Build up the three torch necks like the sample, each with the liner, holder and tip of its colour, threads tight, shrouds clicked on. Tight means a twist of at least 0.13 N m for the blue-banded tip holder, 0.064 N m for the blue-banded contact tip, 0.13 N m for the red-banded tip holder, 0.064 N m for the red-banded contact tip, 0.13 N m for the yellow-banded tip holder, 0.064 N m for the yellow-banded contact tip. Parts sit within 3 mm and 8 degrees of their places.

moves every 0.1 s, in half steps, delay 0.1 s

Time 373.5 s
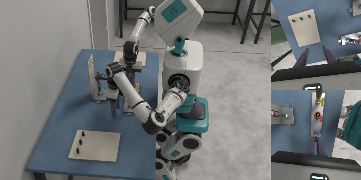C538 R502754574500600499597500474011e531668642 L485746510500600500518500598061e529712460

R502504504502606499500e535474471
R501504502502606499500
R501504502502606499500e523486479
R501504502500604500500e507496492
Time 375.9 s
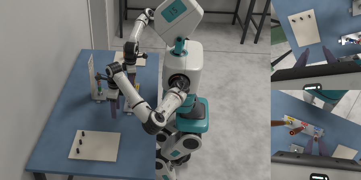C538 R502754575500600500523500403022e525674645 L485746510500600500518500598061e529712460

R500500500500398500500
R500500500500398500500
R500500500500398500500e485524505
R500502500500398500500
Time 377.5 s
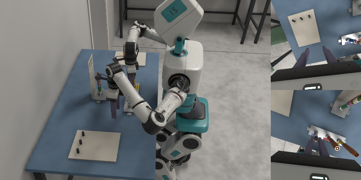C538 R502754574500600500477500597022e513696648 L485746510500600500518500598061e529712460

R500502500500412500500
R500500500500428500500
R500500500501458502500
R500500500500486500500
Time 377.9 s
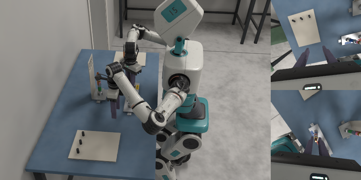C538 R502754575500600500421500562022e511701648 L485746510500600500518500598061e529712460

R500500500
hold
hold
hold
R500500500500530500500
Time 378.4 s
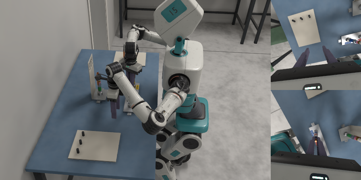C538 R502754575500600500418500557011e511701648 L485746510500600500518500598061e529712460

R500500500500564500500
R500500500500586500500e508476503
R500500500500600500500
R500500500500606500500
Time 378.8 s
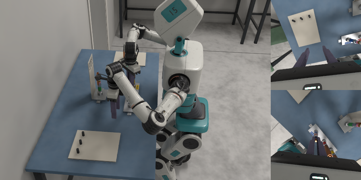C538 R502754574500600500448500585011e512698648 L485746510500600500518500598061e529712460

R500500500500606500500
R500500500500606500500
R498500501500608500500
R499500503500608500500
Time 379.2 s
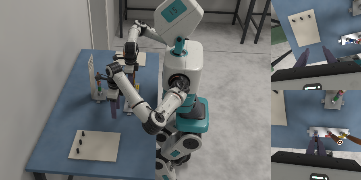C538 R502754574500600500526500597011e514693648 L485746510500600500517500598061e529712460

R499500503500606500500e513470501
R499500503500606500500
R499500503500606500500
R501500502502606499500
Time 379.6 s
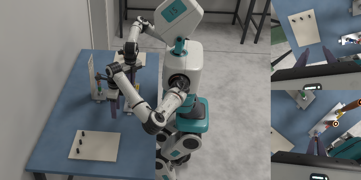C538 R502754574500600499588500547011e516688648 L485746510500600500518500598061e529712460

R501500502502608499500
R502500504500608500500
R502500504500606500500e523464492
R502500504502606499500
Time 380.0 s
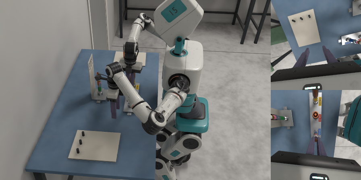C538 R502754574500600499594500467011e520682648 L485746510500600500518500598061e529712460

R502500504502606499500
R502500504502606499500
R503500503502606499500
R503500501502606499500
